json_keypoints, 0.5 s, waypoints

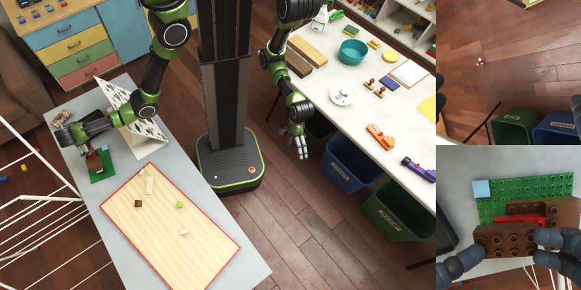R 123 -752 921, -2 -1 -100, 98 21 -2, 43, tips 0 -30 129, 12 30 131, -12 30 131. L 369 235 953, 55 3 -84, -83 -4 -55, 126, tips 0 75 145, 12 -74 147, -12 -73 147. Base. Camera 886 -203 2107, -47 7 -88, 20 98 -3
{"right": {"points": [124.7, -750.9, 1041.2, 91.5, -758.3, 921.8, 153.5, -744.9, 920.6], "thumb": [0.0, -30.4, 129.4], "index": [11.5, 30.3, 130.9], "middle": [-11.5, 30.1, 130.9]}, "left": {"points": [303.6, 231.5, 1053.4, 308.4, 231.9, 913.0, 430.3, 238.5, 993.2], "thumb": [0.0, 75.2, 145.4], "index": [11.5, -74.1, 146.5], "middle": [-11.5, -73.5, 146.5]}, "base": [0.0, 0.0, 0.000]}

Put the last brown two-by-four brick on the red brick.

{"right": {"points": [125.3, -751.7, 1029.0, 99.3, -757.6, 909.5, 146.7, -746.9, 908.6], "thumb": [0.0, -6.7, 115.9], "index": [11.5, 12.0, 123.2], "middle": [-11.5, 11.8, 123.2]}, "left": {"points": [303.7, 231.4, 1053.4, 308.5, 231.8, 913.0, 430.4, 238.3, 993.2]}}
